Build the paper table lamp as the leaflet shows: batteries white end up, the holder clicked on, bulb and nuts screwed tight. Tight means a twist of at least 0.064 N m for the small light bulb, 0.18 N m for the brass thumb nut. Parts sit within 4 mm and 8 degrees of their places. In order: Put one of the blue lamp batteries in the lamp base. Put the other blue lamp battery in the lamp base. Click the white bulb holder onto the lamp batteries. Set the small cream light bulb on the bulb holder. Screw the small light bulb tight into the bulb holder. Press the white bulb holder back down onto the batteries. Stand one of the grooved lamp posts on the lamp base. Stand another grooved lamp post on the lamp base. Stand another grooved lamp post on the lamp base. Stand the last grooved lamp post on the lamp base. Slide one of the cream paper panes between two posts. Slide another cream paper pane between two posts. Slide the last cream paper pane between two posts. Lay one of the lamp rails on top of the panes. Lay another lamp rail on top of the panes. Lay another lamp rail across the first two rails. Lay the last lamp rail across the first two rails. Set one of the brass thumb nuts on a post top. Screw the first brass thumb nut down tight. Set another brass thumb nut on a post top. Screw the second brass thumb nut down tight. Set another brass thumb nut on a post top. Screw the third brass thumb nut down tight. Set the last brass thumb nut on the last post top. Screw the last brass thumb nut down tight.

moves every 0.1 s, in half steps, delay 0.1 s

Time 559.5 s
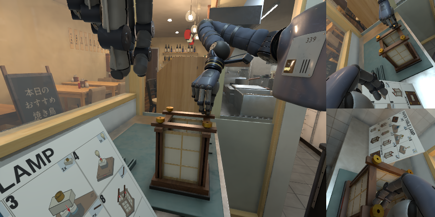C514 R534535388500600500436501424018t515529625i524561626m507563626r490540561l479540555e548454480 L488499286500600500495500400020t515471624i524435625m506436625r490460566l479461560e554479250

R497502499500588500500t502514496i499494498m499491497r500501497l500501498e444510424
R499502498501594502500t502515496i499493498l500501498
R502500499503596501500e441506393
R500500500502596499500r500501499l500501499
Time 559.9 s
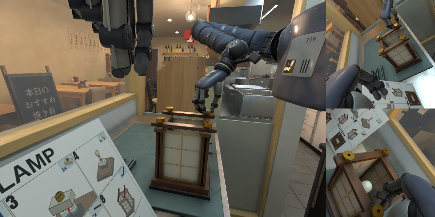C514 R534535388500600500403500478017t515529625i524561625m506562626r490541557l479541552e538458466 L488498287500600500495500400020t515471624i524435625m506436625r490460566l479461560e554479250

R500500500502596499500e463516403
R502500499502586499500
R502500499502568499500i498494498m500491496r499501499e485506441
R503500501502544499500e494492463
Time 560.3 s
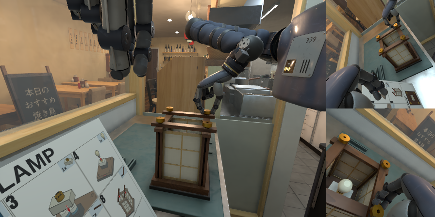C514 R534535388500600500411500546017t515529625i524560626m506562626r490542557l478542551e529461447 L488499286500600500495500400020t515471624i524435625m506436625r490460566l479461560e554479250

hold
R503500501500504500500
hold
Rt501515496i499494498r500501500
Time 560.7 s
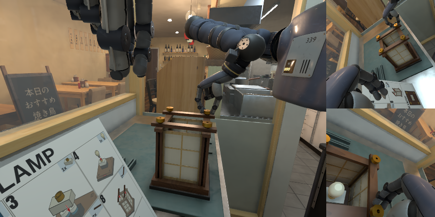C514 R534535388500600500422500562017t515529625i524561626m506562626r490542556l478542551e529460442 L488499286500600500495500400020t515471624i524435625m506436625r490460566l479461560e554479250

R500500500t500507498i500497499m500496498
Rt499500500i499500500m500501500r500499500
Rt500498500i500502500m500502500r500499500
Rt500497500i500503500m500503500
Rt500496500i500504500m500503500
Rt500495500i500507500m500506500r500499502l500499502
